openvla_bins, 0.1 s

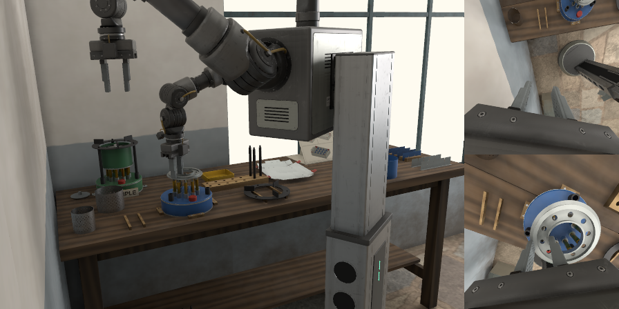R -201 70 1494, 3 97 25, 50 -23 83, 29. L -304 -179 1086, 3 97 25, 100 -4 1, 41. Base. Camera 582, -3 -97 -25

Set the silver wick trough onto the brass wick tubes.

129 128 127 129 125 126 0 128 128 128 128 128 128 94 128 128 128
